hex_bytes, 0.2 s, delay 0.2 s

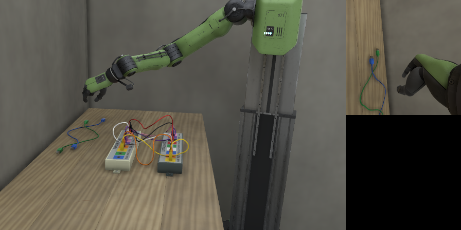R -328 346 1420, -37 76 54, -85 -3 -53, 16, tips 15 25 124, 15 68 125, 6 43 74, -10 40 66. Base. Camera 543, 1 27 96, 100 -4 0

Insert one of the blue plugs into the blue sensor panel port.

800800800800800800D3C800800800800800800800800800800800800A387E0673
